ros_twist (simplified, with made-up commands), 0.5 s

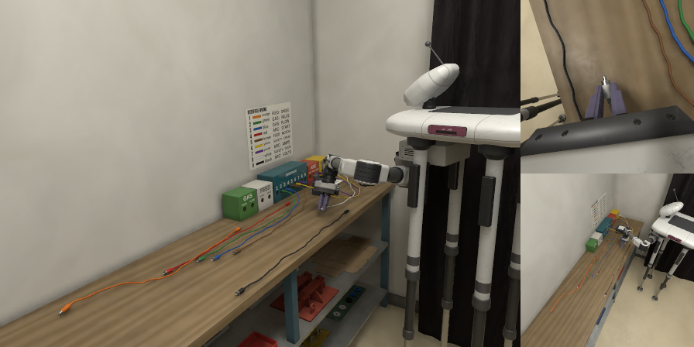R 511 281 44, -8 41 -91, 98 19 0, 14. Base. Camera -655 1452 668, 79 -56 -26, -59 -80 -7

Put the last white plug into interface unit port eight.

twist: {linear: {x: 0.070, y: -0.108, z: 0.177}, angular: {x: 0.00, y: -0.01, z: -0.55}}
gripper: {position: 0.000}
cmd_vel: {linear: {x: 0.000, y: 0.000}, angular: {z: 0.000}}
